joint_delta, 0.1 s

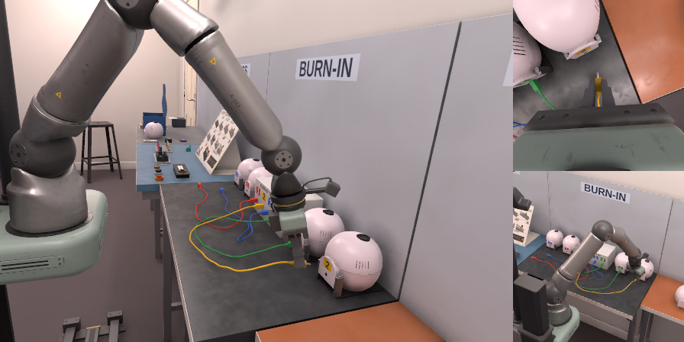R joints 39 34 13 107 -13 25 4, 532 -258 80, 24 -9 -97, -36 -93 0, 11. Torso joints 505. Base. Camera 225 -768 425, 35 90 -27, 94 -34 7

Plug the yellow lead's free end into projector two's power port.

R528543541457487508421489 B500500500
